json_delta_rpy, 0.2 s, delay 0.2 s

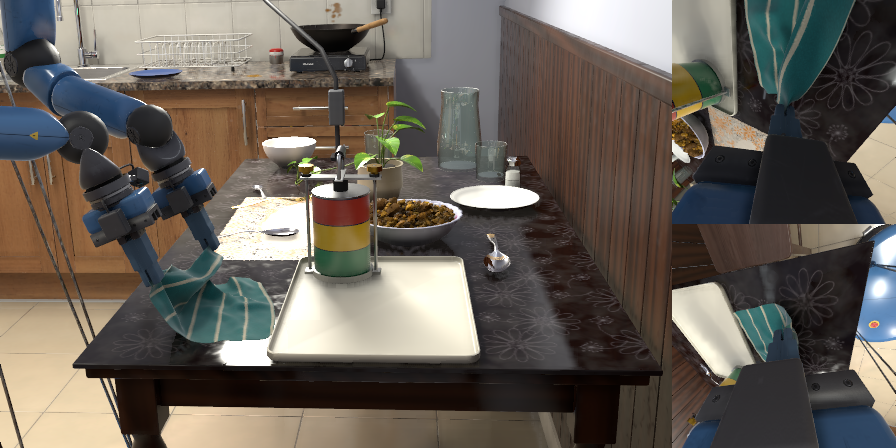R 352 -149 101, 37 0 -93, -93 1 -37, 2. L 390 73 75, 39 0 -92, -92 0 -39, 2. Base. Camera 707 -1274 525, -7 95 -29, 100 6 -3

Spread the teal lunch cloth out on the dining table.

{"right": {"position": {"x": -27.5, "y": 0.2, "z": -25.1}, "rotation": {"roll": -0.2, "pitch": -3.4, "yaw": 0.2}, "grip": 0.00}, "left": {"position": {"x": -18.7, "y": 0.3, "z": -17.8}, "rotation": {"roll": 0.2, "pitch": -3.8, "yaw": 0.1}, "grip": 0.00}}
